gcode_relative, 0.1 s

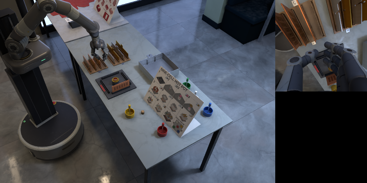R 295 501 950, 8 9 -99, 62 77 12, 16, tips 0 -21 176, 30 18 178, 0 19 178, -30 18 178. Base. Camera 1610 -412 2199, -48 49 -73, 71 70 0

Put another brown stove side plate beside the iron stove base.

G91 G1 X-25.9 Y5.8 Z-1.8 A0.2 B-0.2 C6.0 S15.9
